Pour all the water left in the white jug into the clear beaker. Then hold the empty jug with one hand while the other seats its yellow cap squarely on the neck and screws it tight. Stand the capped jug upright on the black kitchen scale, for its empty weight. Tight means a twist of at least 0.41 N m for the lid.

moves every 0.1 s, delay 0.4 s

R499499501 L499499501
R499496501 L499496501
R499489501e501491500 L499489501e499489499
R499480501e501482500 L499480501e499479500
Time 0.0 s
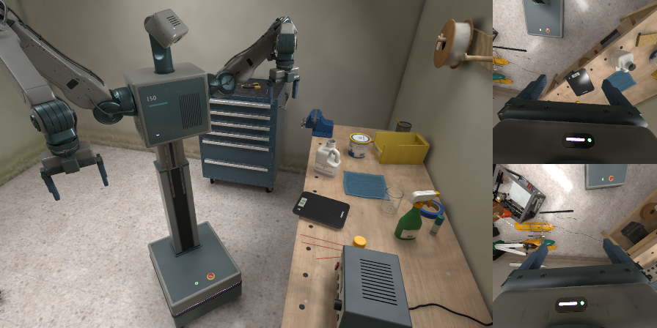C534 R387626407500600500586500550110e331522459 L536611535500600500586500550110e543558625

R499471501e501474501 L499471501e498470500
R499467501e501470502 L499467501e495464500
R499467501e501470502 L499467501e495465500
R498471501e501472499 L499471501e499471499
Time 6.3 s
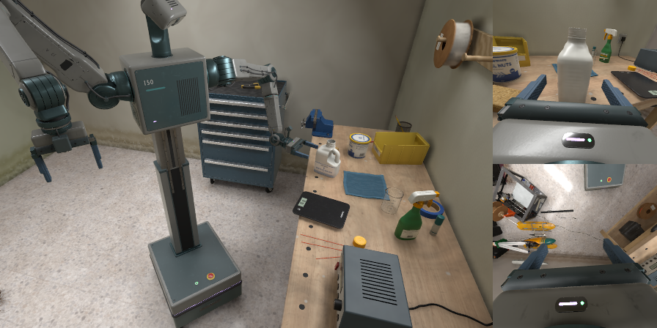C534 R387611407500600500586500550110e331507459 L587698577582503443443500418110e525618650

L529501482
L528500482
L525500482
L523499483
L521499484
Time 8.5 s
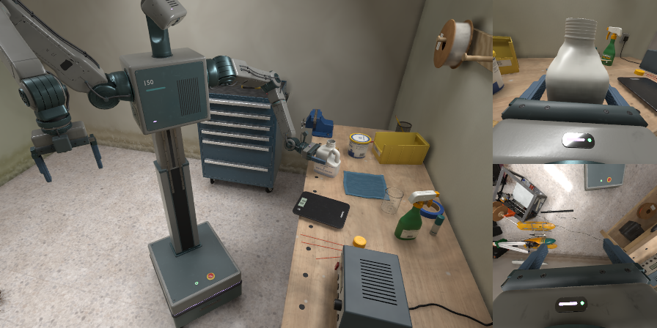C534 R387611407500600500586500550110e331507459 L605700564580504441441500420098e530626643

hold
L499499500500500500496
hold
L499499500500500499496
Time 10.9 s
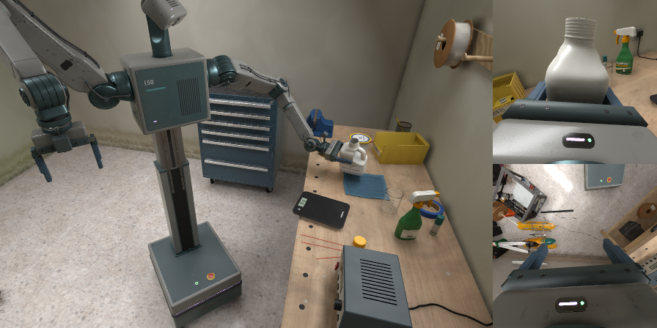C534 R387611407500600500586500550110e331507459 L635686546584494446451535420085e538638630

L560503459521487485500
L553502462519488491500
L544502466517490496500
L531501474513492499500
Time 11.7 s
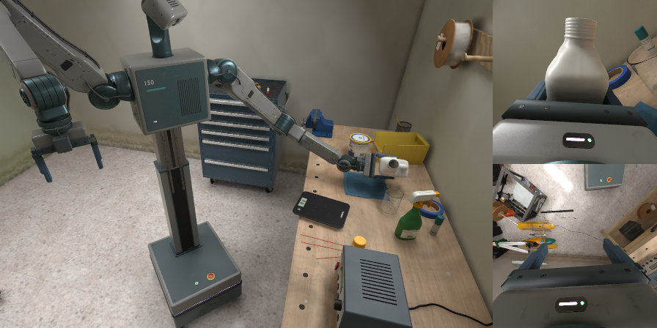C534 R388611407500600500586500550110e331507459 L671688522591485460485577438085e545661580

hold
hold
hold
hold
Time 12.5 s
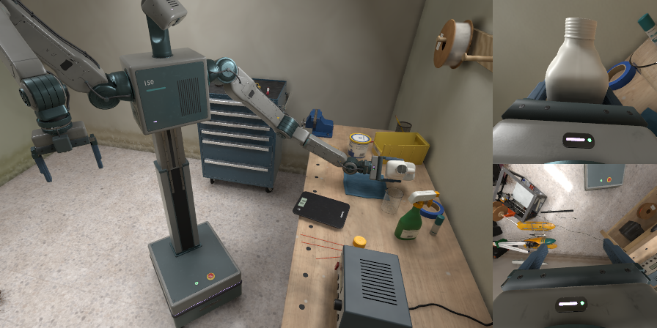C534 R387611407500600500586500550110e331507459 L674689519592488462487580442085e547660574

hold
L498496500
hold
hold
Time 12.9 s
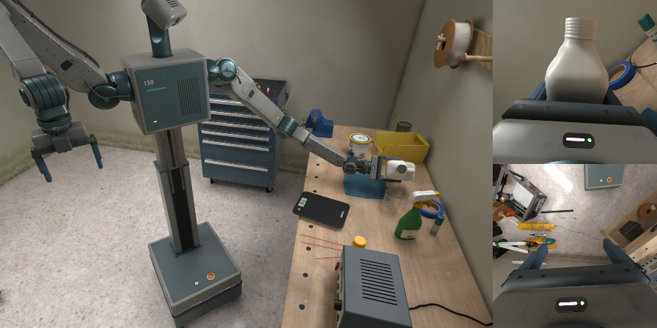C534 R387611407500600500586500550110e331507459 L674688520592488462487580442085e547660575

L498499498504501497500
L498500496509502495500
L497502496514502492500
L497502496517502491500
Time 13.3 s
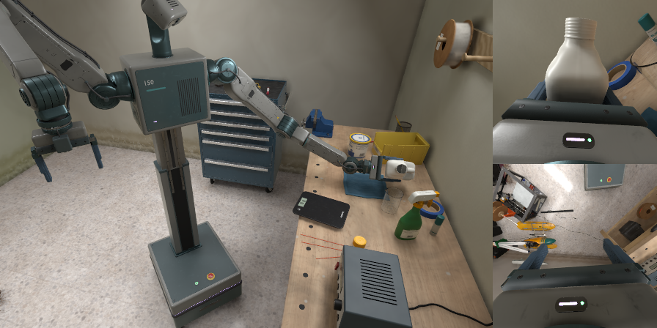C534 R387611407500600500586500550110e331507459 L674688520592488462487581442085e547660575

L497501497519501489500
L497499498520500489500
L497498498521500489500
L496496498520500489500
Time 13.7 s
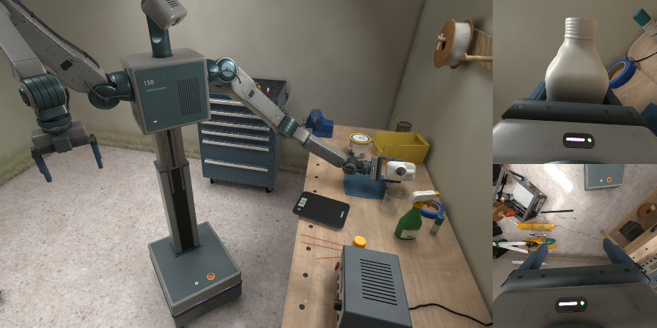C534 R387611407500600500586500550110e331507459 L674689518590486459492588453085e547660572

L497493498518500490500
L497491499515500491500
L497490499513500492500
L497491499511500493500
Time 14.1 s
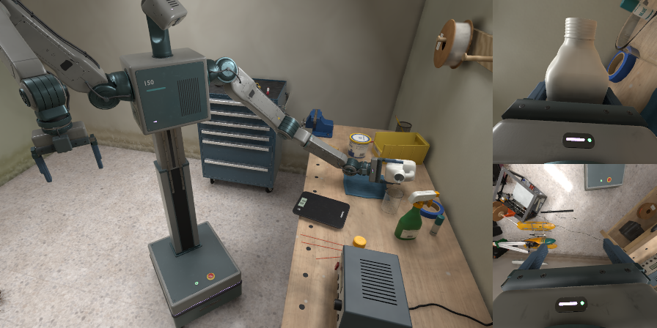C534 R387611407500600500586500550110e331507459 L674690517588485456503596472085e548659571

L497492498509500495500
L497493498508500496500
L497494499506500496500
L497494499506500496500
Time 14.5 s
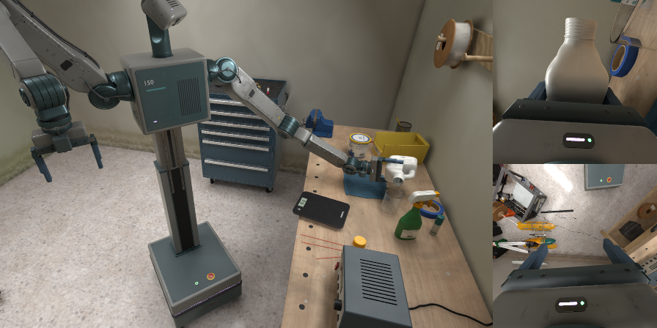C534 R387611407500600500586500550110e331507459 L673688517587484453512599487085e548659572

L497494499505500497500
L497494499504500497500
L497494499504500498500
L497495500503500498500
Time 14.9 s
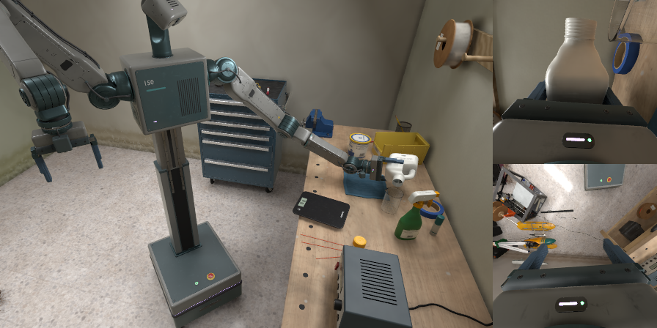C534 R387611407500600500586500550110e331507459 L673687516586484452516599495085e548659573

L498495500503500498500
L498495500503500498500
L498495499503500498500
L497495499503500498500
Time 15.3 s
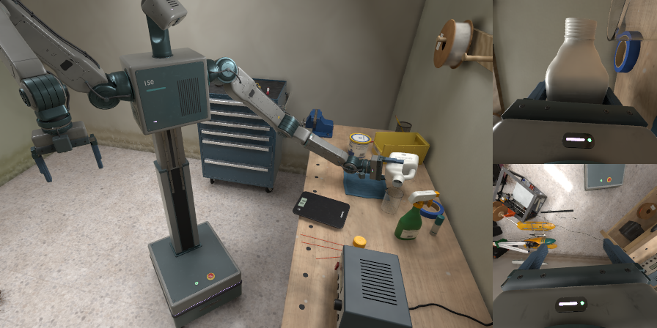C534 R387611407500600500586500550110e331507459 L673686516586484451518598499085e548659574

L497496500503500498500
L497496500503500498500
L498495500503500498500
L498495499
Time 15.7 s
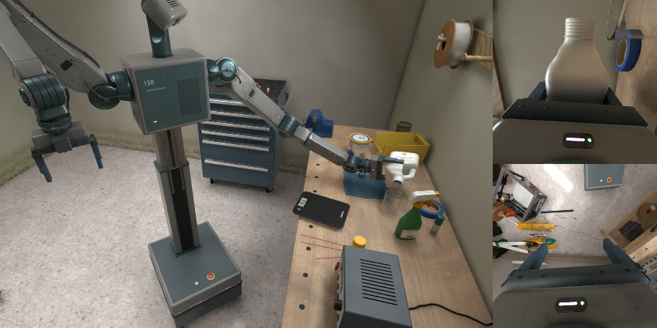C534 R387611407500600500586500550110e331507459 L673686516586484451520598503085e548659574

L498495499502500498500
L497495499502500498500
L497495500503500498500
L497495500503500498500
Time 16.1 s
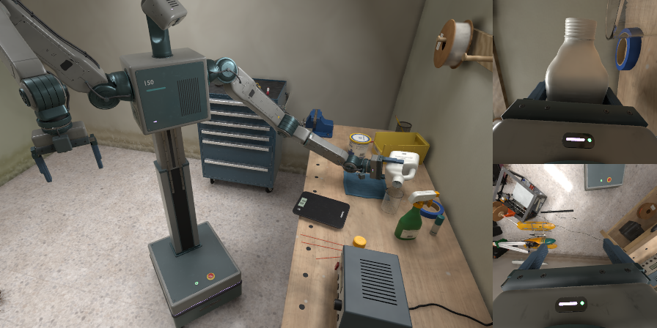C534 R387611407500600500586500550110e331507459 L672685516585484450522597506085e548659575

L498495500503500498500
L498495500
L498495499502500498500
L497495499503500498500
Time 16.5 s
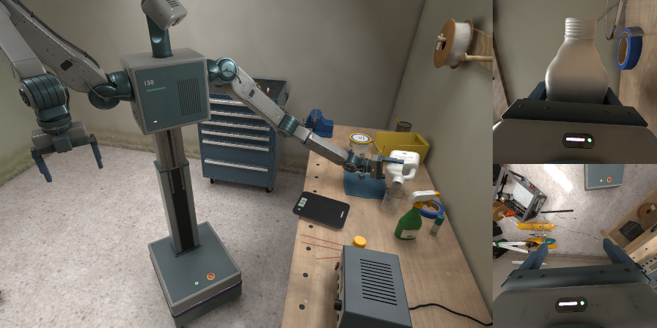C534 R387611407500600500586500550110e331507459 L672685515585484450523597508085e548659575

L497495499
L497495500503500499500
L497494500502500498500
L497494499503500498500
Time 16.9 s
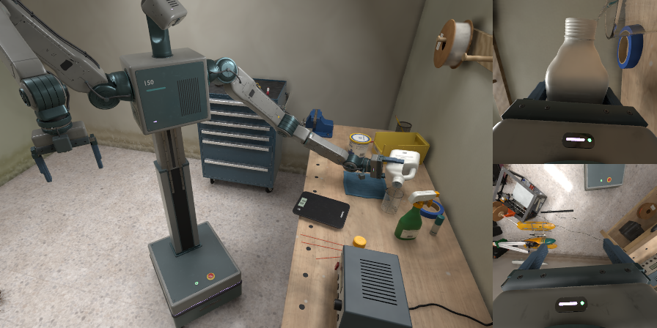C534 R387611407500600500586500550110e331507459 L672684515585483449525596511085e548659575

hold
L498495499503500498500
L498495499
L498495499503500498500
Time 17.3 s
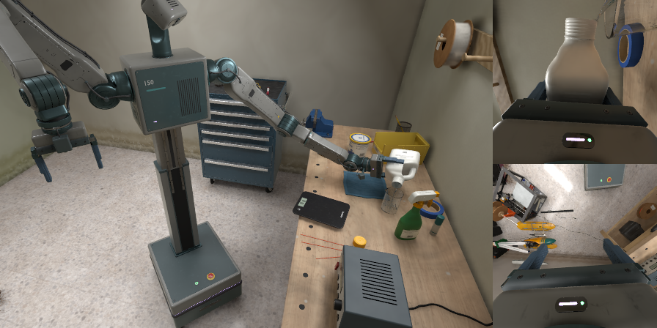C534 R387611407500600500586500550110e331507459 L672683515584484449527595514085e548659577

L497495499503500498500
L497495499503500498500
L497495499503500498500
L497494499503500498500
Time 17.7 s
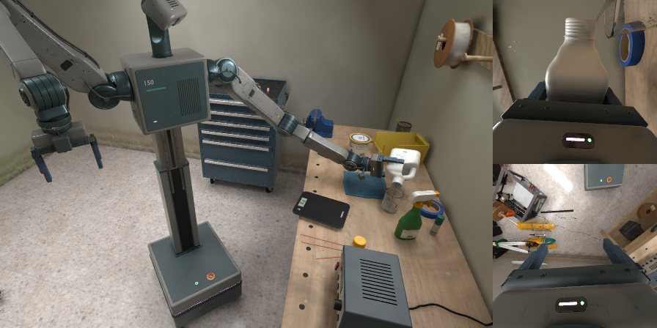C534 R387611407500600500586500550110e331507459 L672683514584484449528594517085e548659577

L497495499504500498500
L497495499504500497500
L497495499504500497500
L497494498504500497500
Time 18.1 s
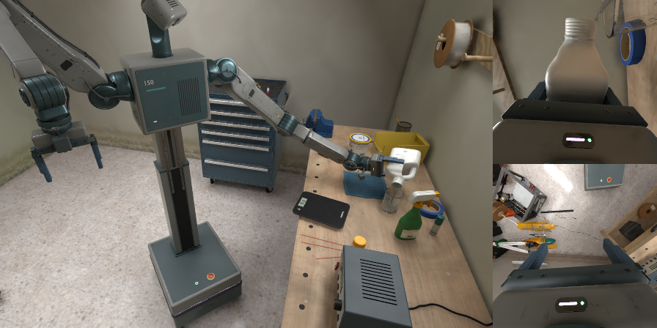C534 R387611407500600500586500550110e331507459 L671682514584484448530593520085e548659577

L497494498505500497500
L496494498505500497500
L496494498505500497500
L496493497505500497500
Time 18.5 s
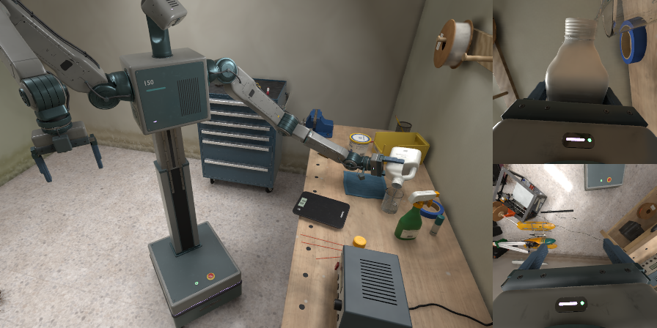C534 R387611407500600500586500550110e331507459 L671681513583484447533591524085e548659578

L497493497506500497500
L496493496507500496500
L496492496507500495500
L495492496508500494500
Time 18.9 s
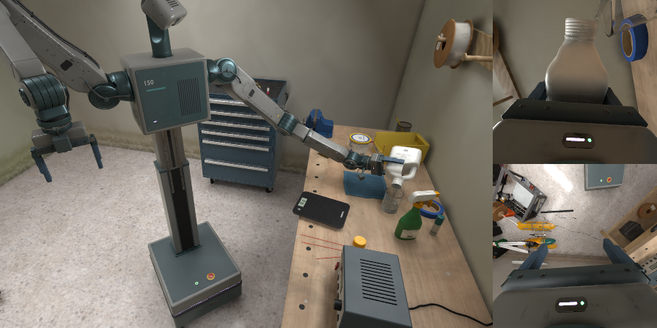C534 R387611407500600500586500550110e331507459 L670680512583484446536589529085e548659579

L494491496508500493500
L493490495510500491500
L492489493511500490500
L491489492512499489505
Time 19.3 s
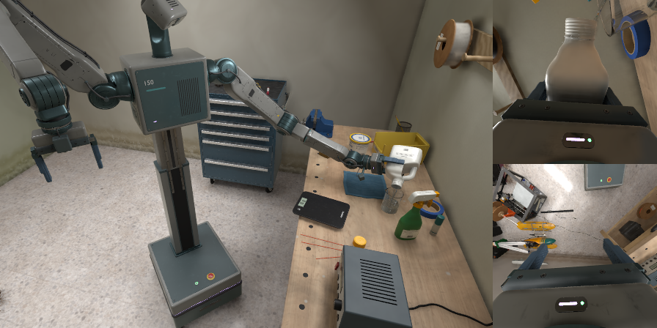C534 R387611407500600500586500550110e331507459 L670679511582484445540584536085e548659580

L490489491513499488500
L489489490513499487500
L488489490514499486500
L488490489515499486500
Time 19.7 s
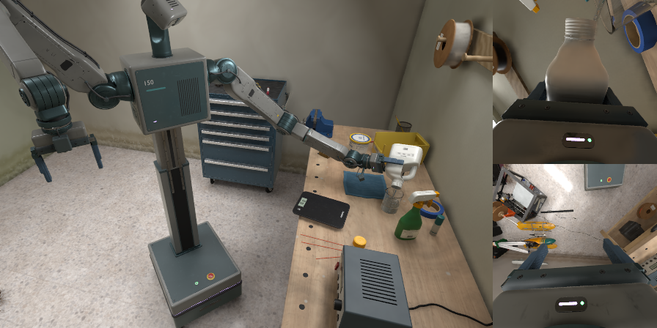C534 R387611407500600500586500550110e331507459 L668676509581482444548575546085e547659581

L487490489516498486500
L488491489515498486500
L488492489514498487500
L490494490513498489500
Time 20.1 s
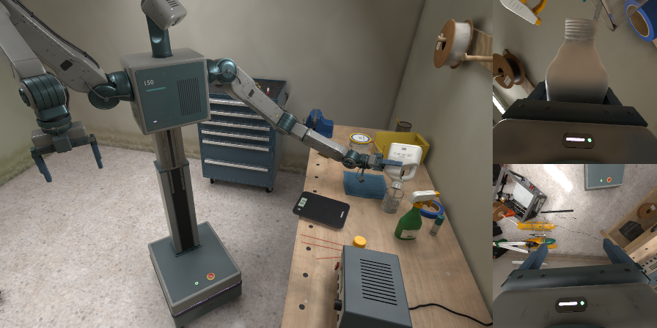C534 R387611407500600500586500550110e331507459 L665674505578479442558559557084e546659582

L492495492510498492500
L494496494508499494500
hold
hold
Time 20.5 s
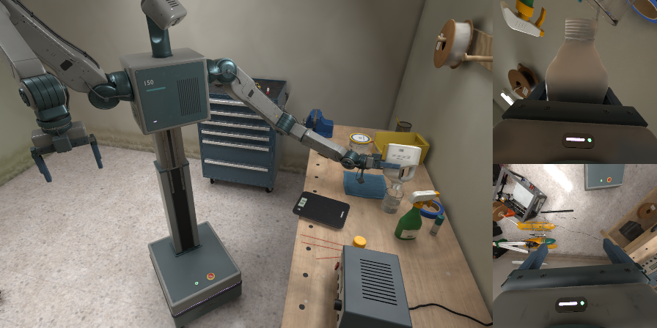C534 R387611407500600500586500550110e331507459 L662672502577478440563541566084e546660582

hold
hold
hold
hold
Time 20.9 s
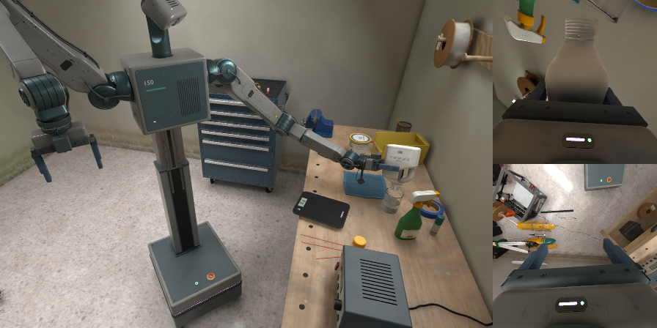C534 R387611407500600500586500550110e331507459 L661672501576478439564535568084e545661582

hold
hold
hold
hold
